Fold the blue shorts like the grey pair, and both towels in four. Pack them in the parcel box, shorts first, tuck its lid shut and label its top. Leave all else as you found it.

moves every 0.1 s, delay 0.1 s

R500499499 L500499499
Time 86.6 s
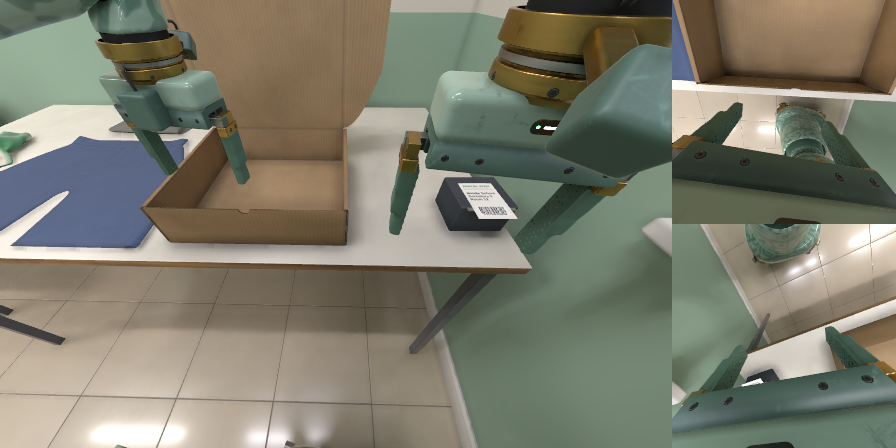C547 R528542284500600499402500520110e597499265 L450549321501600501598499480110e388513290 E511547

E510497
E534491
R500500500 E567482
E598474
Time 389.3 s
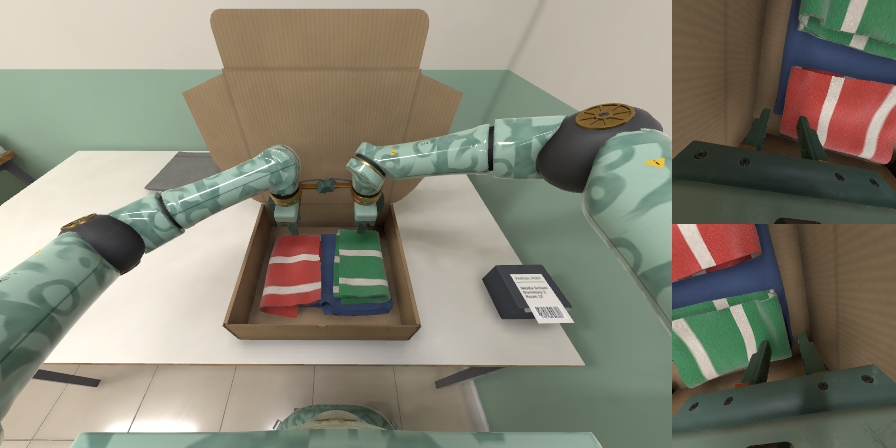C549 R515616350500599514501486599038e570533306 L471616351500599514499514401038e414566298 E500549

R500480473490500500500 L500479472489500501500
R500480468490500500500e507482496 L500480468489500501500
R501480464489500500500e508484496 L500480464489500500500
R501481464490500500500e509487496 L500481463490500500500
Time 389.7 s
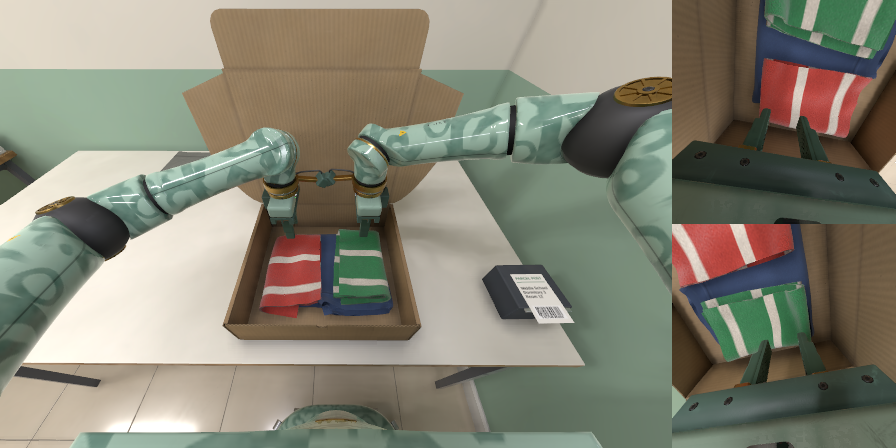C549 R515609341500600502501498600038e573526305 L471609341500600502499502400038e411559299 E500549

R500489477494500500500 L500489476493500501500
R500496491 L500496491
hold
hold
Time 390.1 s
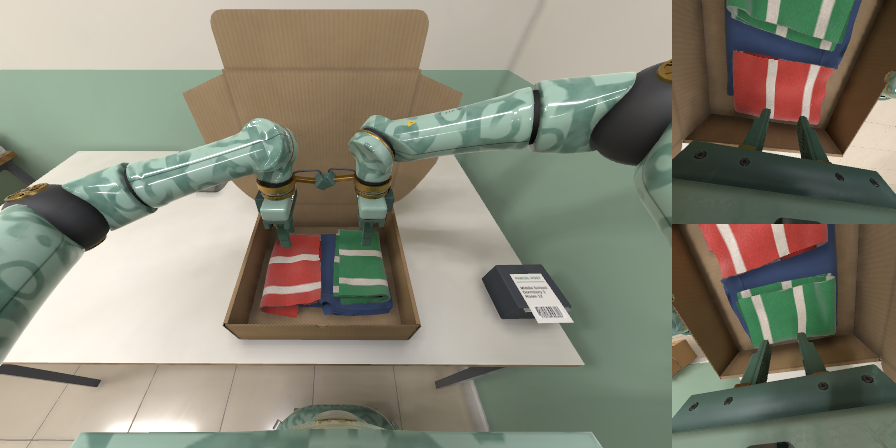C549 R515603329500600491501509600038e576523304 L471602330500600491499491400038e408554300 E500549

L501500493501493500500
L502500487503486501500e493500497
L501500485503483502500e493499497
L501500485503483501500
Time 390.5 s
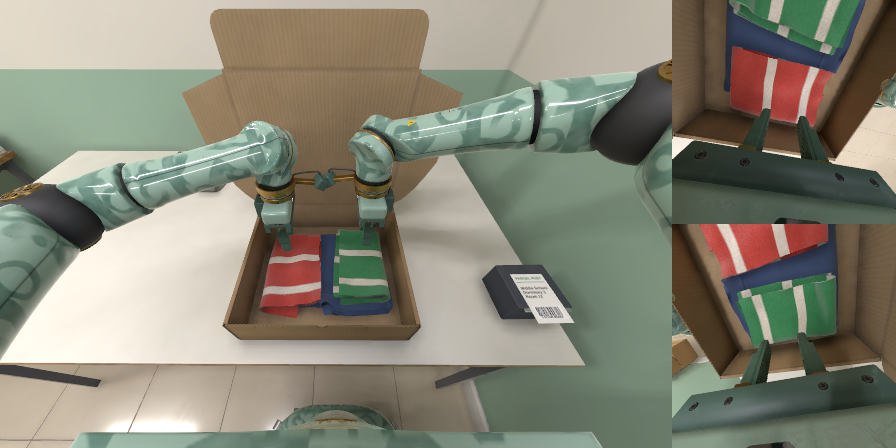C549 R515603329500600491501509600038e576523303 L471603327500600493509493401038e407554299 E500549

L501500486503483501500
L500501486503483502497
L500502486503484502500
L501501487503484501500
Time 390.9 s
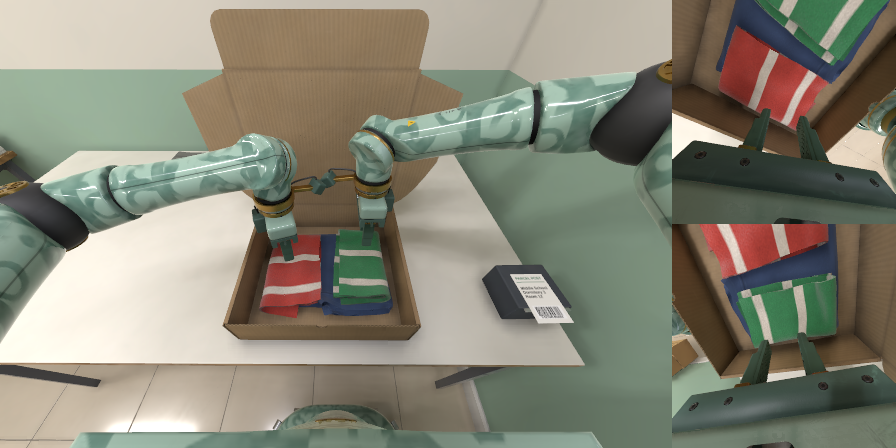C549 R515603329500600491501509600038e576523303 L471603322499600497532497405038e404552298 E500549

L501501487503484501500
L501502487502483502500
L501502488502483502500
L501501489503484501500
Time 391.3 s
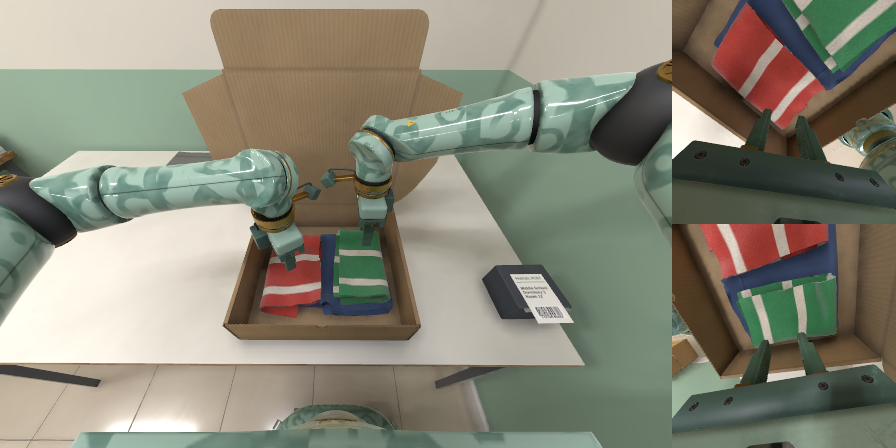C549 R515603329500600491501509600038e576523303 L472604315497600501557503418035e403550298 E500549

L500502489503484501500
L500502489503484502500e503497502
L501503489502484502500
L501505489501484502497
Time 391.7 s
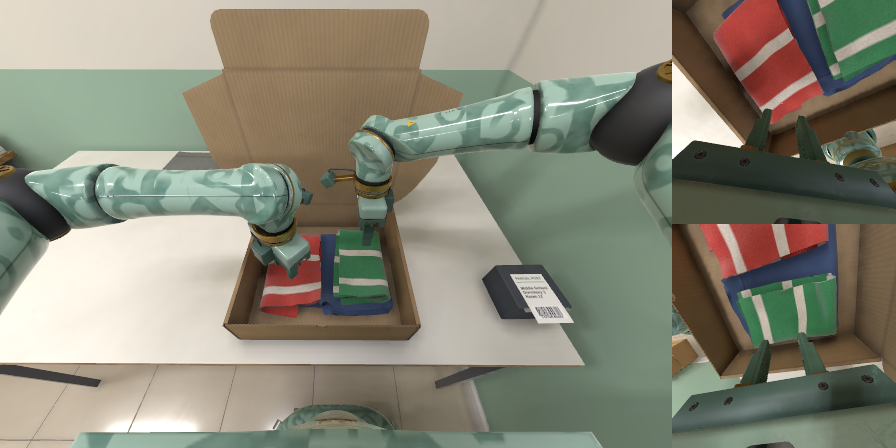C549 R515603329500600491501509600038e576523304 L472605311494600505576508435035e404548299 E500549

L501507490500485501500
L501509490500485501500
L501512490501485502500
L501513490501485502500
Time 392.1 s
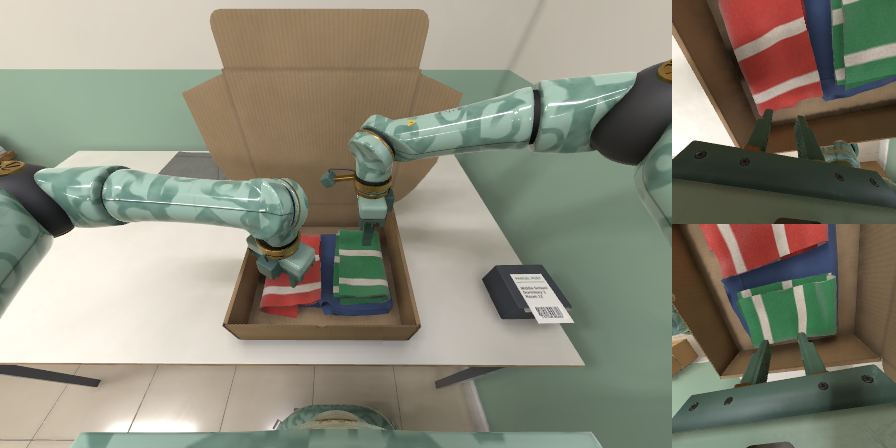C549 R515603329500600491501509600038e576523303 L473608307491600504587510453032e406547300 E500549

L501515490500485501500
L501516491500485501500
L501517491501485501500
L501518491501485501500e505512500
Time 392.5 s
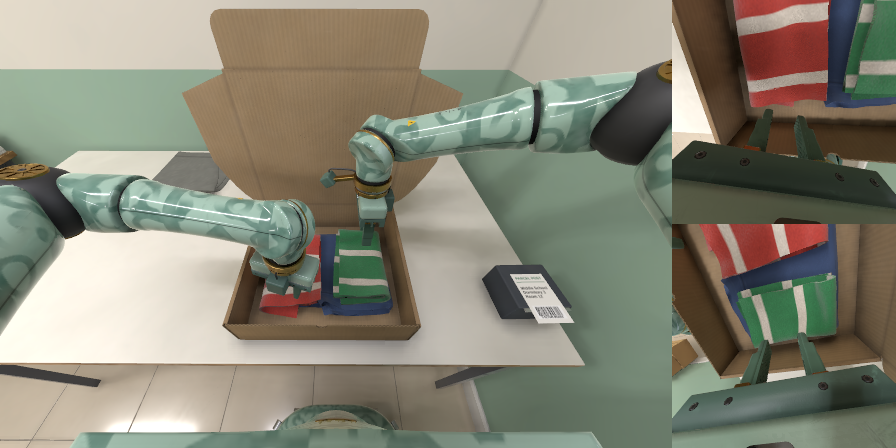C549 R515603329500600491501509600038e576523303 L473615302488599502596513477032e409549301 E500549

L501519492500485502500e505513500
L501518493500486502500e506512500
L501511495501492501500e503506500
hold
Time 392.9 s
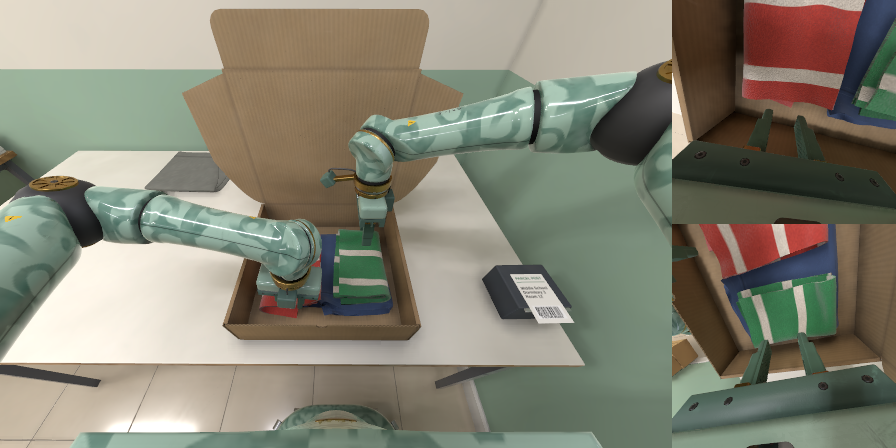C549 R515603329500600491501509600038e576523303 L473623299485599500599515499032e411554301 E500549

L500500499
hold
R497501499499501501491 L500500499500500499491
R484510497496501505500 L498501500500500497500
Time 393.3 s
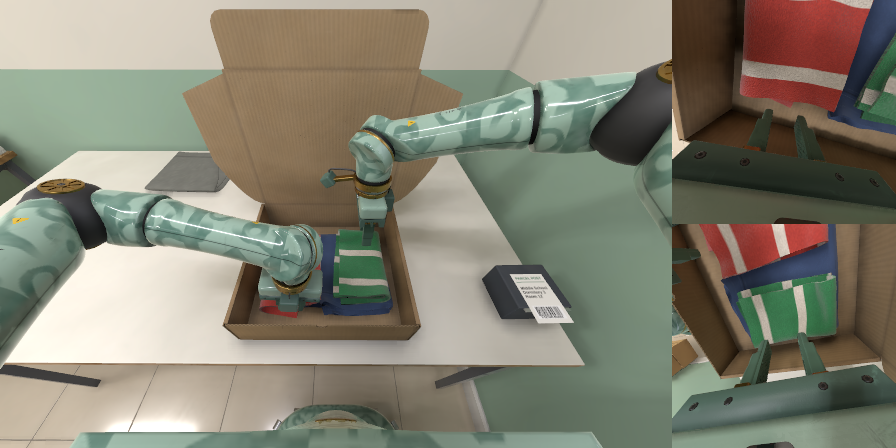C549 R515603329500600491501509600038e576523304 L474624299485599500599515501032e412554301 E500549

R470519495493501509481 L496503500500500496493
R464523494492502510500 L495505500500500495500
R466523494493502511491 L497505500500500495493
R470521493493502512500 L498506500500500495500
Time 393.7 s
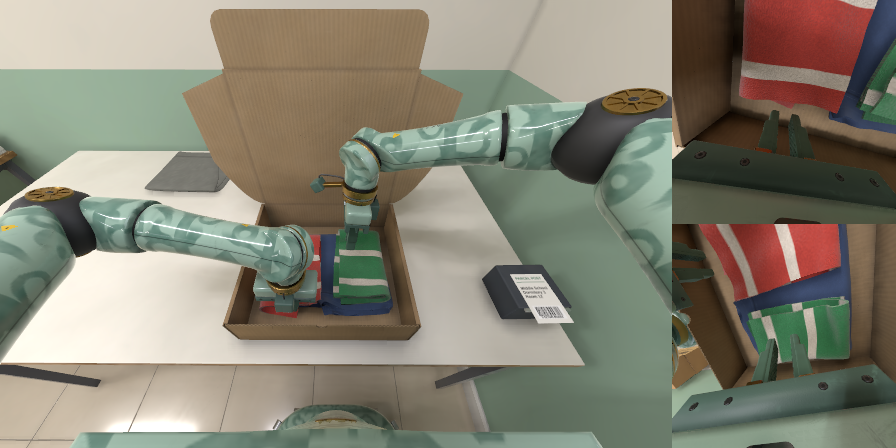C549 R504609328489598482501519598019e571532306 L472626299490600500600510501016e407556299 E500549

R473520494492502512490 L498507500500500495493
R477519496492501512500 L499507499500500495500
R482518497493501511500 L500507500500500495500
R487517497496501507500 L500508499
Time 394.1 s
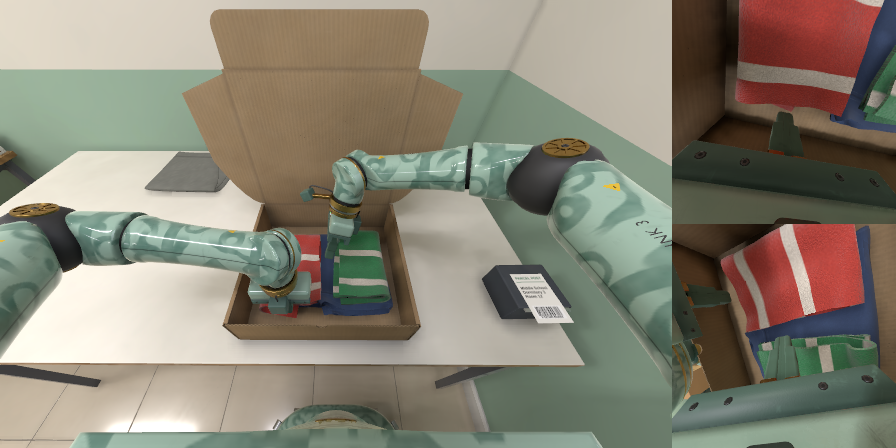C549 R492618325472591470499531595000e567545306 L471629299498600500600502501000e402560295 E500549

R490516498 L500509499
R492516499 L500510499
R494515500 L500511500
R496514500 L500512499
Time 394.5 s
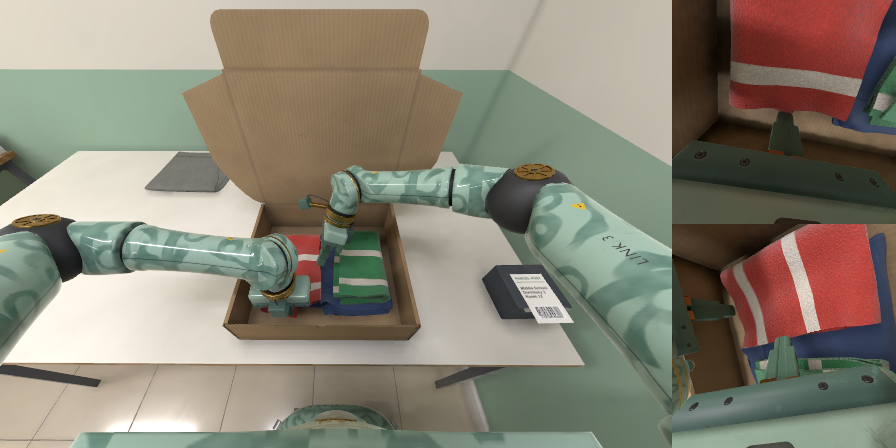C549 R487626325466588467498534594000e563552306 L471633299500600500600500501000e401563293 E500549

R498512499 L500511499
R499507499 L500507500
hold
R500500500
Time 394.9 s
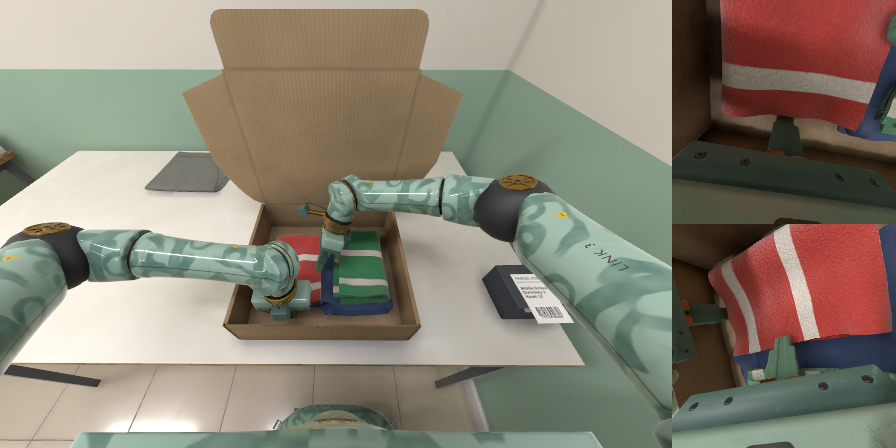C549 R486631325466588467498534594000e561556305 L471638299500600500600500501000e402566292 E500549

hold
hold
R499501500 L500501500
R497503500 L500503500
R496504499 L500504500
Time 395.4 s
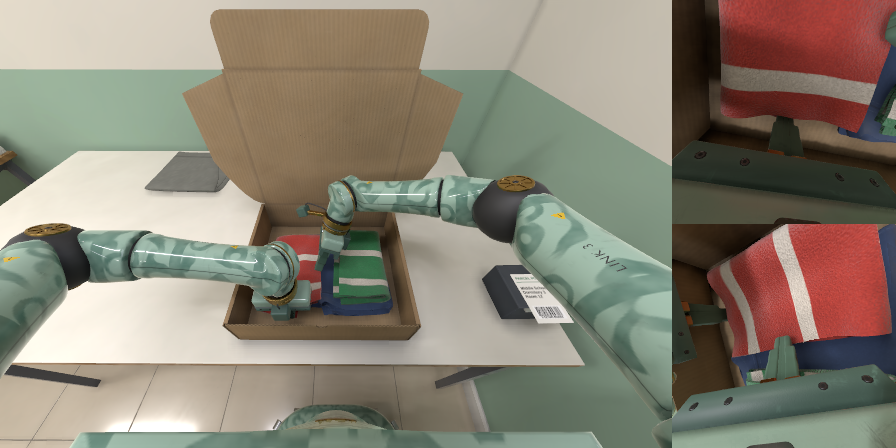C549 R486631325466588468498534594000e560556305 L471638299500600500600500501000e402566292 E500549

R497504499 L500504500
hold
hold
R499500500 L500501500
hold
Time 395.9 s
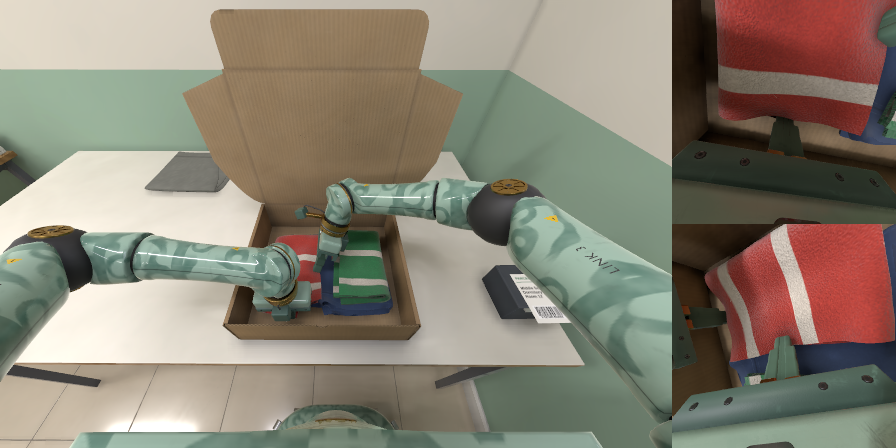C549 R485633325466588467498534594000e559557305 L471639299500600500600500501000e402567292 E500549

hold
R501501500
hold
R500501499 L501501500
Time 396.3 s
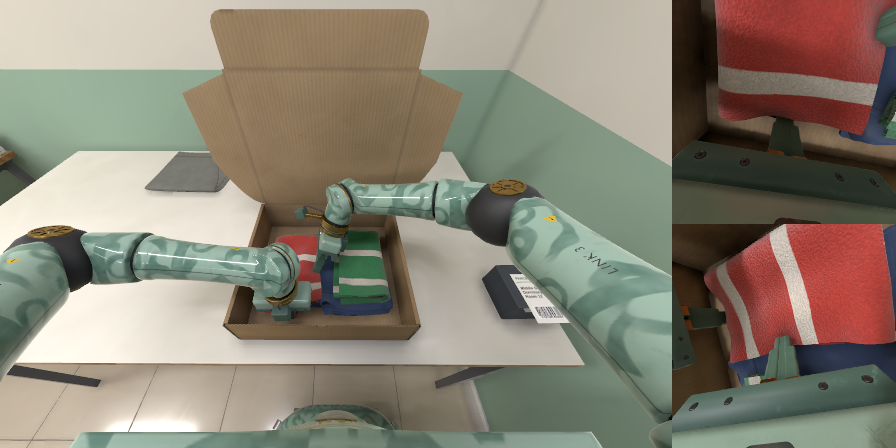C549 R485633325466588468498534594000e559557305 L471639299500600500600500501000e402567292 E500549

L502501500
R500500500 L503501500
L504501500
L505501500
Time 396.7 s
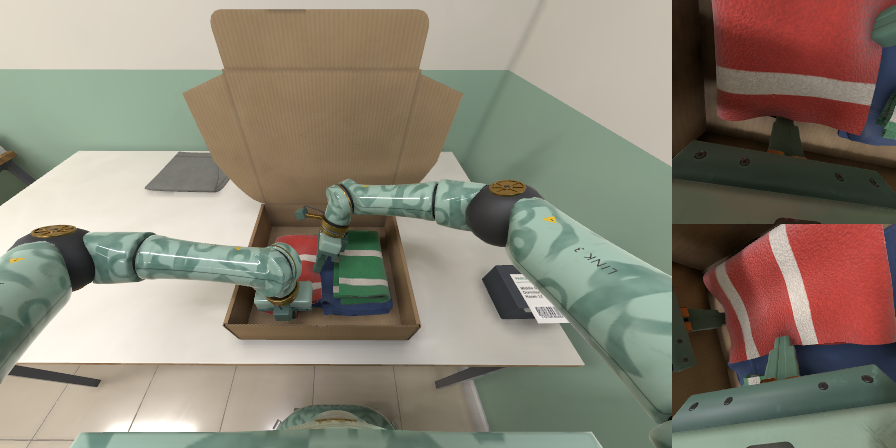C549 R485634325466588468498534594000e559558305 L472639299500600500600500502000e402567292 E500549

L507501500
L508501500
L509501500
L510501500
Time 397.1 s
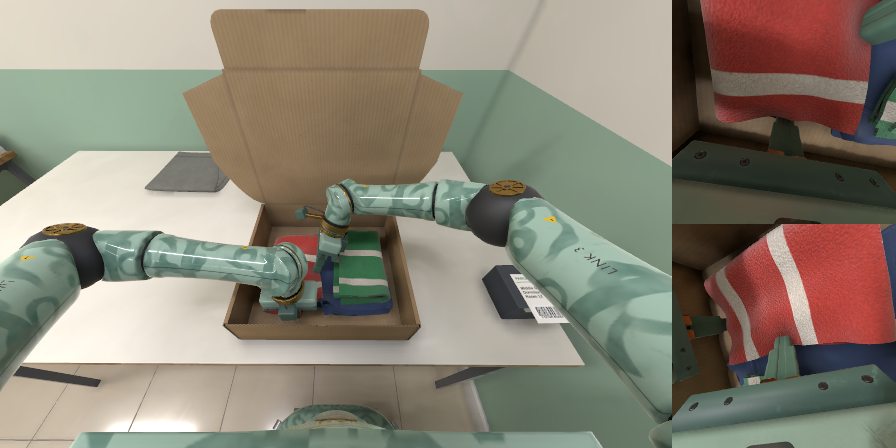C549 R485634325466588468498534594000e559558305 L475639300500600500600500501000e405568294 E500549

L511501500
L513501500
L512501501
L508501500
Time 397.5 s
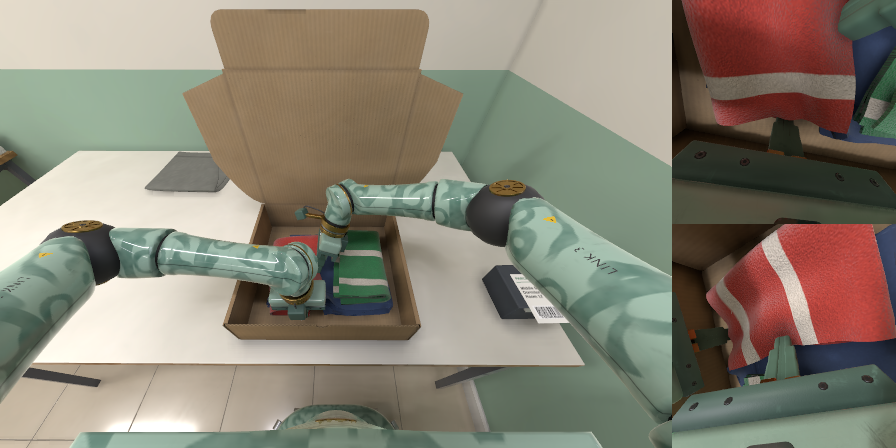C549 R485634325466588468498534594000e559558305 L480639300499600500600501501000e409568295 E500549

hold
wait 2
L501501500
R500498499
R501496499
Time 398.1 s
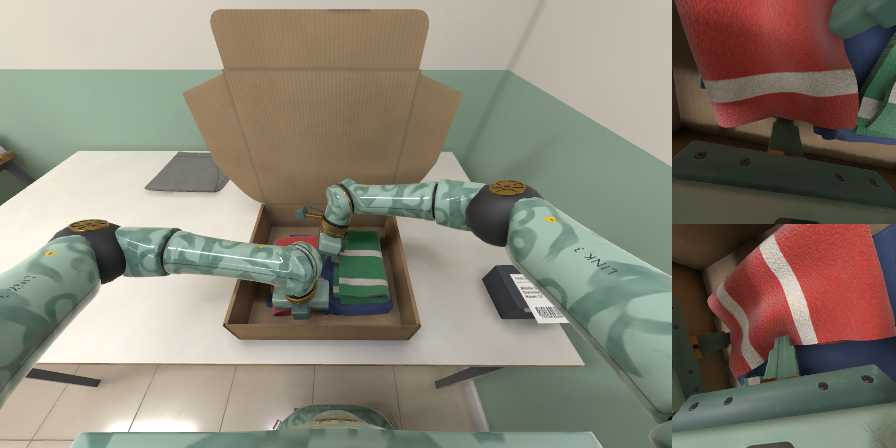C549 R485634325466588468498534594000e559558305 L481639300500600500600500501000e411568296 E500549

R502494500
R503491500
R503488500
R503485500
